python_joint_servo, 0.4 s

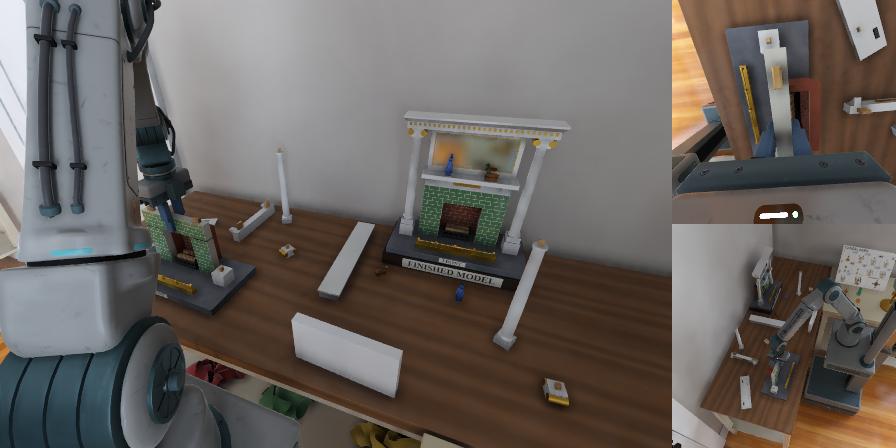R joints -26 31 20 103 -13 48 -36, 439 334 140, 0 1 -100, 100 -3 0, 20. Torso joints 529. Base. Camera -16 -258 525, 79 33 -52, 37 -93 -2
arm.servo_j([-0.460, 0.536, 0.342, 1.797, -0.228, 0.842, -0.628])
arm.gripper.move(0.020)
torso.move(0.529)
base.move(0.000, 0.000, 0.000)

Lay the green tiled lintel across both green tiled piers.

arm.servo_j([-0.462, 0.543, 0.339, 1.799, -0.231, 0.834, -0.626])
arm.gripper.move(0.000)
